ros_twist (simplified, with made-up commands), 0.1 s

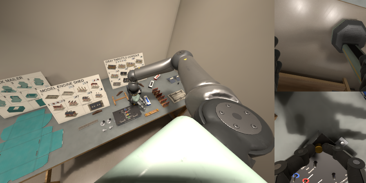R 503 -280 57, 1 -2 -100, -82 -57 0, 9, tips 0 -17 145, 23 96 135, 0 10 147, -23 97 134. L 317 483 384, 0 0 -100, 0 -100 0, 126, tips 0 76 145, 23 -74 147, 0 -74 147, -23 -74 147. Base. Head -34 49. Camera 119 -44 740, 54 -37 -75, -57 -82 0

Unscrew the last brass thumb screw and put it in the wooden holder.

right_twist: {linear: {x: 0.000, y: 0.000, z: 0.000}, angular: {x: 0.00, y: 0.06, z: 2.20}}
right_gripper: {position: 0.000}
right_thumb: {thumb_x: 0.000, thumb_y: 0.013, thumb_z: -0.010}
right_index: {index_x: 0.000, index_y: -0.028, index_z: 0.017}
right_middle: {middle_x: 0.000, middle_y: -0.018, middle_z: -0.011}
right_ring: {ring_x: 0.000, ring_y: -0.018, ring_z: 0.016}
left_twist: {linear: {x: 0.000, y: 0.000, z: 0.000}, angular: {x: 0.00, y: 0.00, z: 0.00}}
left_gripper: {position: 0.126}
left_thumb: {thumb_x: 0.000, thumb_y: 0.000, thumb_z: 0.000}
left_index: {index_x: 0.000, index_y: 0.000, index_z: 0.000}
left_middle: {middle_x: 0.000, middle_y: 0.000, middle_z: 0.000}
left_ring: {ring_x: 0.000, ring_y: 0.000, ring_z: 0.000}
cmd_vel: {linear: {x: 0.000, y: 0.000}, angular: {z: 0.00}}
head: {pan: 0.00, tilt: 0.00}
